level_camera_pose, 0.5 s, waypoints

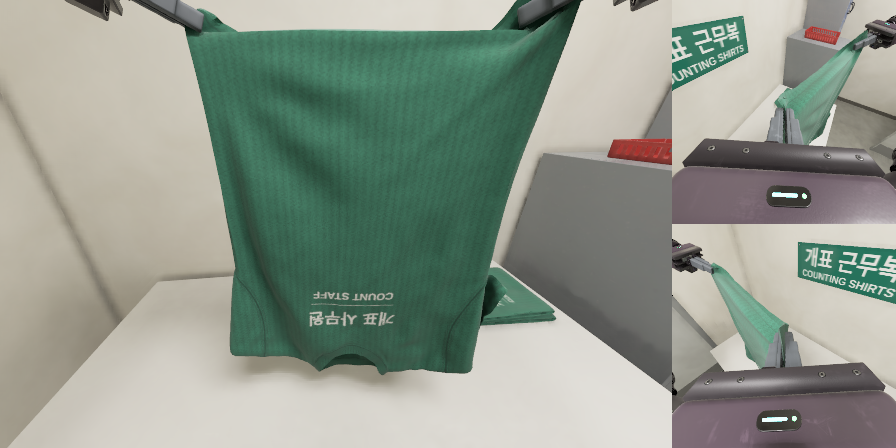R 238 -118 362, -73 37 57, 61 0 79, 3. L -187 -118 383, 79 37 49, 53 0 -85, 3. Base. Head 3 24. Camera 651, 0 41 91, 100 0 0
R559471341427537557561500579003 L453470346579537549553500415003 B500500500 E500500

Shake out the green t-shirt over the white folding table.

R559465340426536557561500579006 L453465345579536549553500415006 E500501
